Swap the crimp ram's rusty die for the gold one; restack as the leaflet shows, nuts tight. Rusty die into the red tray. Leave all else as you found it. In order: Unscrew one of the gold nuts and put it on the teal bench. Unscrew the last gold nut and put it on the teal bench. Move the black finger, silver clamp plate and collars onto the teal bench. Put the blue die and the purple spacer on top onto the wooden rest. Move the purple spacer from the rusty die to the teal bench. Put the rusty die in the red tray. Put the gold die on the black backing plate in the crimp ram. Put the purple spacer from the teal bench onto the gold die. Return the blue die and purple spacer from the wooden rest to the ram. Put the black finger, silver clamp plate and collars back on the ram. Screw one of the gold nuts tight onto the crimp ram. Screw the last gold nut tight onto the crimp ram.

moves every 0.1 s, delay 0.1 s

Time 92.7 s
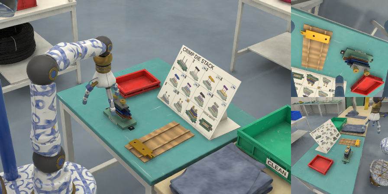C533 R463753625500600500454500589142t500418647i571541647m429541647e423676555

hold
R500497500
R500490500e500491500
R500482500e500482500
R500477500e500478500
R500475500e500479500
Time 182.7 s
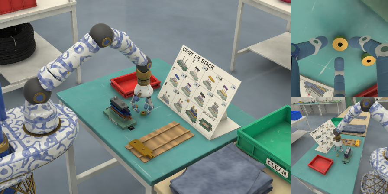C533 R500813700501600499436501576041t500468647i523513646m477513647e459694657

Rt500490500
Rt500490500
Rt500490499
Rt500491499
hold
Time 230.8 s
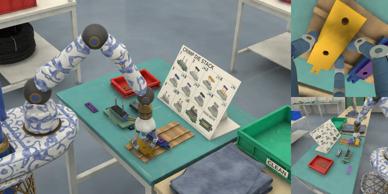C533 R503812634500600500577500564040t500456650i517510647m482510647e456684632

R490458524
R485457537499501501500
R481460546499501502500
R478466551
R477471555500501502500
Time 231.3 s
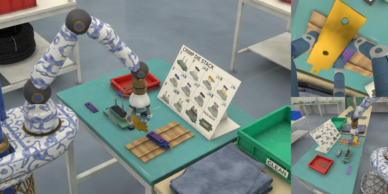C533 R495791652499600499578501563040t500456650i517510647m482510647e440672639

R477476557500502502500
R477482558
R477488556499501501500
R480496548499501501500
R484504538
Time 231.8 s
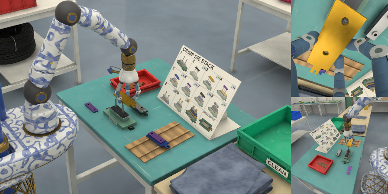C533 R482781681498600497579503561040t500456650i517510647m482510647e429668648

R491509523
R495511510501500501500
R498507503
hold
hold
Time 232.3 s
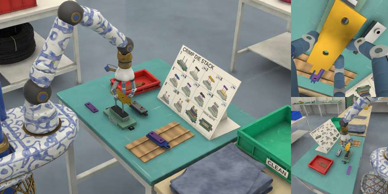C533 R478786690497600498579504561040t500456650i517510647m482510647e431670653

hold
R500500500
R500501500499500501500
R500503499
R499504499
R499503499
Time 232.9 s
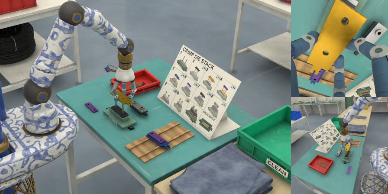C533 R478787690496600497579505561040t500456650i517510647m482510647e432671654

R500503500
R500504500
R500504500
hold
R500500500
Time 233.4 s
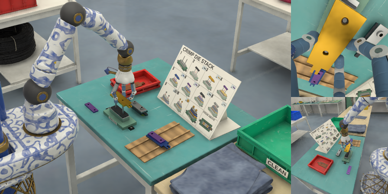C533 R478790690496600497579505561040t500456650i517510647m482510647e433671655

hold
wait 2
R500504500
R500509500
R500515500
R500518500
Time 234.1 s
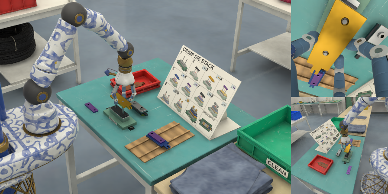C533 R478792690496600497579505561040t500456650i517510647m482510647e434672656

R500520500
R500520500
R500518500
R500516500
R500511500
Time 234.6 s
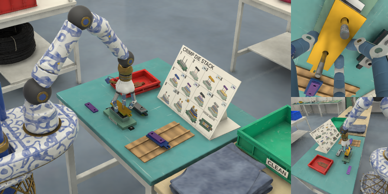C533 R478803690496600497579505561040t500455650i517509647m482510647e439677660

R500507500
hold
hold
Rt500497499i508505500m494503500
Rt500477498i507504499m492505500
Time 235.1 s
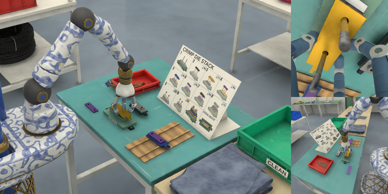C533 R478807690496600497579505561040t500455650i517509647m482509647e441679661

Rt500474498m493504499
R500501499t500475496i506503499m493504499
Rt500500498i502501500m499501500
R500500500t500512500i500500501m501500501
Rt500515500m503499500
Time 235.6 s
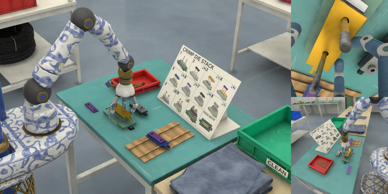C533 R478807690496600497579505561070t500429646i525514645m474514646e441679661

Rt500510500m502499500
hold
Ri499500500
Rt500501500
hold
R500499500t500503500i512507498m489507498
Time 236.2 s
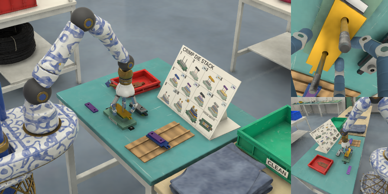C533 R478807690496600497579505561056t500445647i523513646m477513647e441679661

R501494501t500508500i508504490m493504490
R502487501t500512498i503501487m498502487
R501475501t500512495i496498489m503498489
R500464500t500512491i499499495m501500495
R499459500499502500500t500512488i498499498m502499498
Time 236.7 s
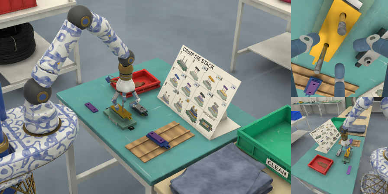C533 R479799690496600497579505561052t500459643i527515633m474515634e439676659

R498459501499505500500t500510492i498499499m502499499
R492464505499512500500t500506500i492496497m508495497
R483472509500519500500t500494505i499500500m501499500
R470487518500526499500t500498500
R458500526499532499500t500502495m497502501
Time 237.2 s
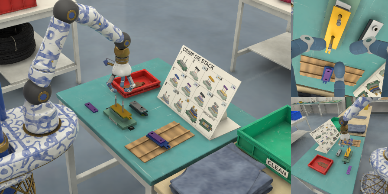C533 R473780693497600498591504541041t500466638i523513632m478513632e427668653

R452513529499536499500t500504496i498498499m502499499
R451522530500538498500t500508496i489494494m511494494
R453529529501539498500t500499499i501500500m499500500
R455534528501539499500t500500499m496502502
R459540525501539499500
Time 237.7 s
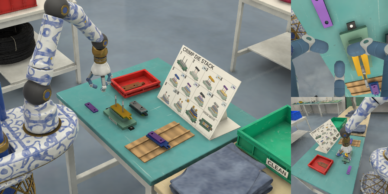C533 R447791708499600498596501474034t500471632i520512630m480512630e417668662

R463544522501538499500
R473543516501533499500i501501501
R483539510502528499500
R491529505502518500500
R497518502501509500500
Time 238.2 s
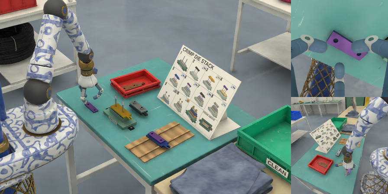C533 R432813716500600499564499423041t500471632i525514633m475514633e411678681

R500508500
hold
hold
R501500500
R500501500
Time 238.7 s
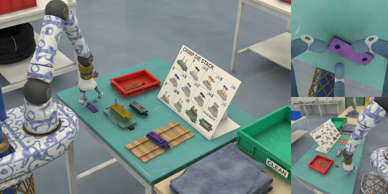C533 R432816716500600500560500420041t500471632i525514633m475514633e412681684

R500504499
R500508499
R500509499
R500509500
R500508500
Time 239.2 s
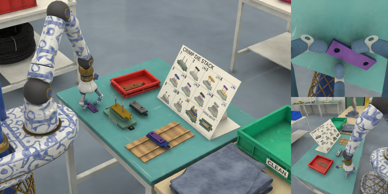C533 R432819716500600500560500420041t500471632i525514633m475514633e413683686

R500506500
R500503500
hold
Rt500500501m499501501
hold
Rt500503501i498499501m502499501
Rt500505501i496498501m504498501
R500501500
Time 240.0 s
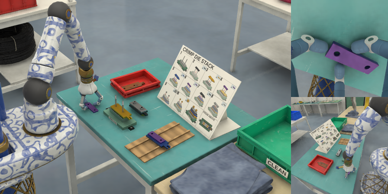C533 R432821716500600500561500420039t500473632i524514632m476514632e414684687

Rt500504500i496498500m504498500
R501501500t500498500i496497500m504498500
R501500499t500498500i499499500m500499500
Rt500503498i494496497m506497497
R500501500t500509495i488494492m512494492
Rt500512493i484492489m516492489
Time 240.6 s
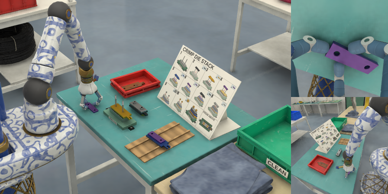C533 R432821716500600500561500420032t500474632i521511632m479511632e414684687

Rt500510495i485492490m515492490
hold
R500500500t500508496i486493491
hold
R500501500
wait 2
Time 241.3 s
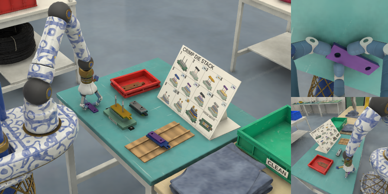C533 R432821716500600500561500420028t500478631i519510631m481510631e414684687

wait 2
R500497500
R500494500
R500490500
R500487500
R500486499
R500487499m515494491
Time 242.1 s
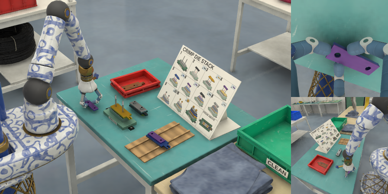C533 R432818716500600500560500420028t500478631i519510631m481510631e412682685

R500492499
hold
hold
hold
R500494500
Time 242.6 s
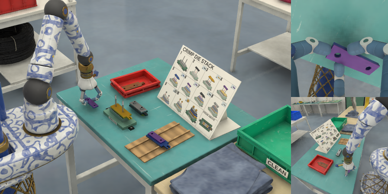C533 R432814716500600500561500420028t500478631i519510631m481510631e411680683

R500487500
R503477497i485494491
R507468495
R516460490500500499500
R525457485
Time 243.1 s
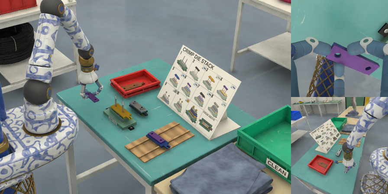C533 R434803715500600501561500420028t500478631i519511631m481510631e409674677

R535461478
R542468474499501499500
R547477472
R547485472
R541495476
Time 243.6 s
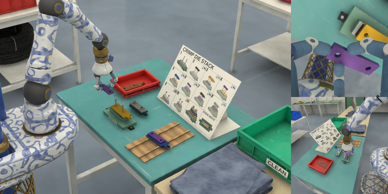C533 R456786703502600501560500420028t500478631i519511631m481510631e411666662

R532503481500500499500
R521507488
R511507493
R503504497
R500501500
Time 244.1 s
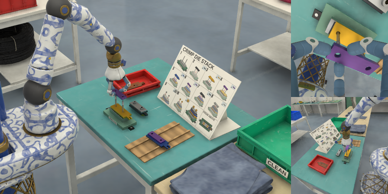C533 R468788696502600501560499420028t500478631i519511631m481510631e419668661

hold
R500500500
hold
R500501500
R500503500499500499500
R500504500
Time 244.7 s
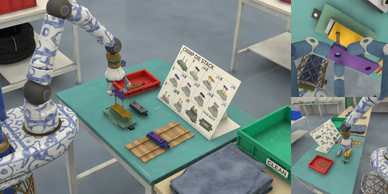C533 R468788696502600501560499420028t500478631i519511631m481510631e419668662

R500504500t500507497i484495491m516495491
R500504499
R500504499
R500503500
R500503500
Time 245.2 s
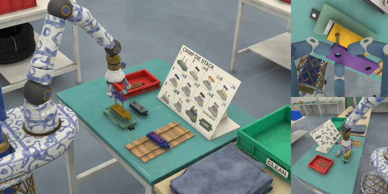C533 R468791695503600500560498420028t500478631i519511631m481511631e420669663

R500504500
R500504500
hold
hold
hold
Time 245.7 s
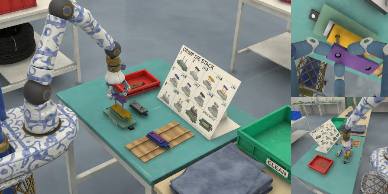C533 R468793695503600500560498420028t500478631i519511631m481511631e420670664

R500506501
R500512501
R501518500
R501522500
R501523501
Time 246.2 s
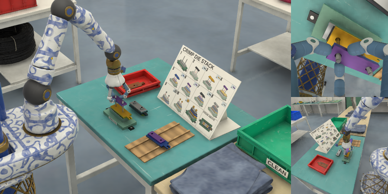C533 R468798695503600500560498420028t500478631i519511631m481511631e423672667

R501521501
R501515501
R501509501
R501504501
hold
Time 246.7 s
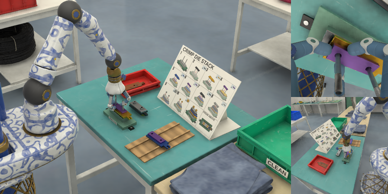C533 R468807695503600500560498420028t500478631i519512631m481511631e427677671

hold
R501500500
hold
hold
hold
R500500500
hold
hold
Ri484494489m516495491
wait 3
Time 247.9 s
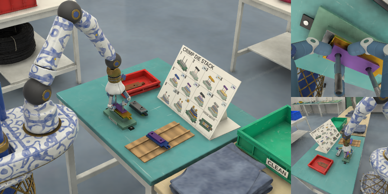C533 R468807695503600500560498420028t500478631i519512631m481511631e427677671

hold
Rt500505498i487495492m513495493
R501502501500501500500t500502499i494498497m506498498
Rt500499500i500500501m500500501
R501501501500499499500i501500500m499500500
R500498500t500498500i501501500m499501500
R500493500t500498500i502501500m499501500
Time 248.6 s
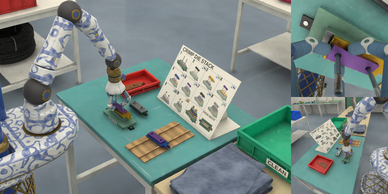C533 R468807695504600500560498420030t500477631i520512632m479511631e427677671

R500483500t500496500i503502500m498502500
R500475500
R500471500
R500472500500500501500t500498501i502501500m499501501
R500479499m499501501
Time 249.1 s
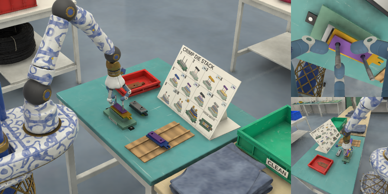C533 R468796696504600500560498420038t500473631i523514632m477514631e421671665

R500488499t500499501m499501501
R500495500t500499501i501500501
hold
hold
Rt500490504i495497502m505497502
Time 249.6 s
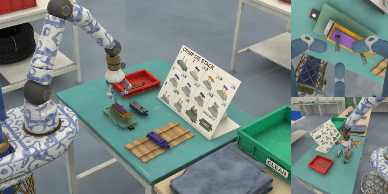C533 R468791695503600500560498420041t500471633i525515633m476514632e419669663

hold
Ri495497502m505497502
Ri495497502m505497502
Ri495497502m505497502
Ri495497501m505497501
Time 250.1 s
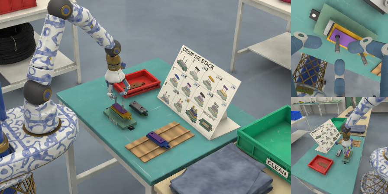C533 R468791695503600500560498420037t500461636i518511636m483510636e419669663

Ri496498502m503498502
Ri499499502m501499502
Ri500500503m500500503
Rt500500501i502501503m498501503
Rt500499501i502501503m498501503
Ri503502503m497501503
R500499500t500499502i504502504m496502504
R502494498500497500500t500498502i504502504m496502504
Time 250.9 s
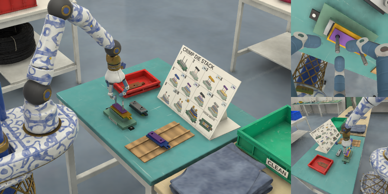C533 R468791695503600500560498420037t500460637i518510642m483510641e419669663

R505489495500492500500t500497503i504502504m496502504
R515486486500484500500t500494504m497502502
R526487475499477500500t500490506m498501502
R537491465499471500500t500491505m499501501
R544497459499466501500t500492503
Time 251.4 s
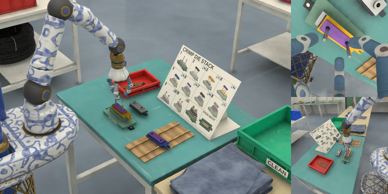C533 R475786690503600500577498436050t500453644i523513647m477513646e421668658

R546504457498464501500t500496501
R547509457498463500500
R546513457499463500500
R545517457499463500500
R543522459499463500500
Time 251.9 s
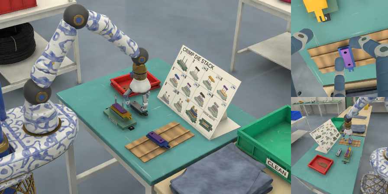C533 R500788668501600500600499497055t500446646i523513647m477514647e439673650

R540527463500464500500
R532531470500468500500
R523532479500473499500
R512526489500481499500
R505518496500488499500
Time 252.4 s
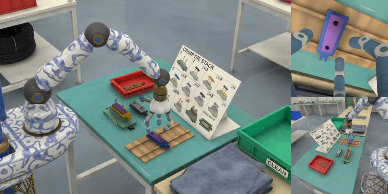C533 R520803650499600500583500556055t500446646i523513647m477514647e458687640

R501508500
hold
hold
R500500500
R500501500
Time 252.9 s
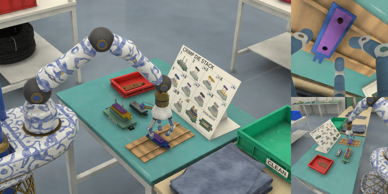C533 R521808649500600500576500565055t500446646i523513647m477514647e461690639

R500504500
R501507501499499500500
R501512501
R500516500
R500514499
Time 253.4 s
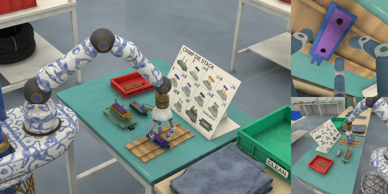C533 R521811649500600500576500565055t500446646i523513647m477514647e462692640

R500509499
R499504500
R499502500m499500500
hold
hold
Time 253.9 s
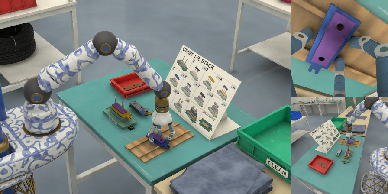C533 R521816649500600500576500565055t500446646i523513647m478513646e464695640

Rt500519501i492495500m507495501
Ri493496501m506495501
Rt500519500i492496500m507495501
Rt500521497i494496498m507495498
Rt500522496i493494496m509493496
Ri493491495m510491495
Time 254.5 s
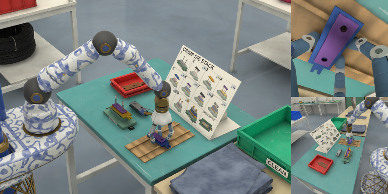C533 R521815649500600500576500565042t500458649i518513648m481513649e464694640

Ri494487495m509488495
Ri494484494m507485494
Ri494482494m506483494
hold
hold
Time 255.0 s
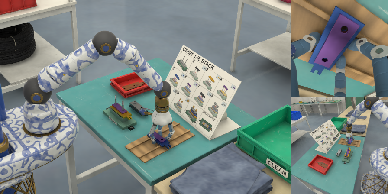C533 R521816649500600499576500565040t500458649i517512647m482512648e464695640

hold
R500496500
R499490500
R498481501
R495471504500501500500
R489463512
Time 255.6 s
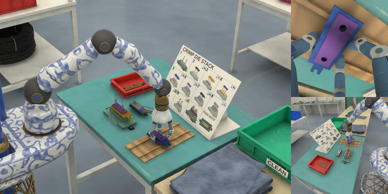C533 R521812649500600500576500565040t500457649i518511647m482511648e462692640

R481460520500501501500
R472460529499501501500
R466463534499501502500
R462468539499502502500
R460473541
